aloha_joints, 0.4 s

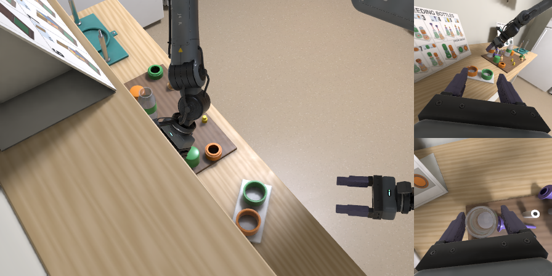R joints 39 65 -84 96 -16 -43 -66, 477 -428 79, 52 -22 -82, -38 -92 0, 78. L joints 30 53 -87 104 8 17 -142, 379 44 181, 33 -92 -21, -94 -34 0, 66. Torso joints 678. Base. Camera 977 -1 1197, -47 -27 -84, -50 86 1
[0.527, 0.922, -1.510, 1.823, 0.136, 0.297, -2.472, 0.70, 0.680, 1.136, -1.458, 1.679, -0.273, -0.758, -1.146, 0.83, 0.678, 0.000, 0.000, 0.000]

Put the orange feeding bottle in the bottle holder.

[0.527, 0.922, -1.510, 1.823, 0.136, 0.298, -2.472, 0.70, 0.678, 1.126, -1.460, 1.659, -0.266, -0.748, -1.152, 0.74, 0.678, 0.000, 0.000, 0.000]
